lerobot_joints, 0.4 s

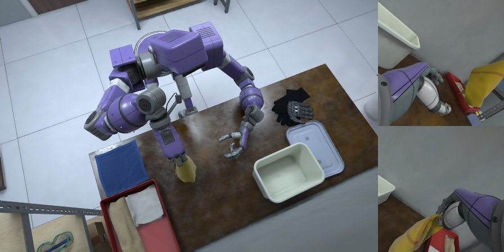R joints 145 30 -56 94 64 -103 48, 574 -100 392, 26 2 -97, 96 10 26, 0, tips 16 43 122, 24 58 125, 6 56 124, -10 43 56. L joints 49 40 -6 114 92 -46 44, 535 118 115, -1 -98 -18, -100 1 0, 60, tips 15 -9 125, 23 -85 125, 6 -85 125, -10 -40 66. Torso joints 264. Base. Camera 768 -129 1200, -33 11 -94, 33 94 0
{"right_j1.pos": 144.8, "right_j2.pos": 30.4, "right_j3.pos": -55.5, "right_j4.pos": 94.1, "right_j5.pos": 64.3, "right_j6.pos": -102.7, "right_j7.pos": 47.8, "right_grip.pos": 0, "right_thumb_x.pos": 15.8, "right_thumb_y.pos": 42.6, "right_thumb_z.pos": 122.3, "right_index_x.pos": 23.5, "right_index_y.pos": 58.0, "right_index_z.pos": 124.6, "right_middle_x.pos": 5.9, "right_middle_y.pos": 56.1, "right_middle_z.pos": 123.9, "right_ring_x.pos": -10.0, "right_ring_y.pos": 43.2, "right_ring_z.pos": 55.9, "left_j1.pos": 49.1, "left_j2.pos": 40.4, "left_j3.pos": -6.0, "left_j4.pos": 113.9, "left_j5.pos": 92.1, "left_j6.pos": -45.7, "left_j7.pos": 43.7, "left_grip.pos": 63, "left_thumb_x.pos": 15.1, "left_thumb_y.pos": -9.4, "left_thumb_z.pos": 124.6, "left_index_x.pos": 23.4, "left_index_y.pos": -84.6, "left_index_z.pos": 125.4, "left_middle_x.pos": 6.1, "left_middle_y.pos": -84.9, "left_middle_z.pos": 125.2, "left_ring_x.pos": -10.0, "left_ring_y.pos": -40.5, "left_ring_z.pos": 65.7, "t1.pos": 264.3, "forward.pos": 0.0, "left.pos": 0.0, "turn_left.pos": 0.0}

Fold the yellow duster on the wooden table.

{"right_j1.pos": 144.7, "right_j2.pos": 30.3, "right_j3.pos": -55.7, "right_j4.pos": 93.7, "right_j5.pos": 64.1, "right_j6.pos": -102.4, "right_j7.pos": 47.6, "right_grip.pos": 0, "right_thumb_x.pos": 16.8, "right_thumb_y.pos": 50.7, "right_thumb_z.pos": 119.2, "right_index_x.pos": 22.6, "right_index_y.pos": 52.9, "right_index_z.pos": 122.7, "right_middle_x.pos": 5.5, "right_middle_y.pos": 52.9, "right_middle_z.pos": 122.7, "right_ring_x.pos": -10.7, "right_ring_y.pos": 42.7, "right_ring_z.pos": 55.5, "left_j1.pos": 51.9, "left_j2.pos": 38.0, "left_j3.pos": -9.7, "left_j4.pos": 112.5, "left_j5.pos": 88.1, "left_j6.pos": -44.3, "left_j7.pos": 45.8, "left_grip.pos": 58, "left_thumb_x.pos": 15.1, "left_thumb_y.pos": -11.8, "left_thumb_z.pos": 124.6, "left_index_x.pos": 23.4, "left_index_y.pos": -82.6, "left_index_z.pos": 125.4, "left_middle_x.pos": 6.1, "left_middle_y.pos": -82.8, "left_middle_z.pos": 125.2, "left_ring_x.pos": -10.0, "left_ring_y.pos": -40.5, "left_ring_z.pos": 65.2, "t1.pos": 264.3, "forward.pos": 0.0, "left.pos": 0.1, "turn_left.pos": 0.1}
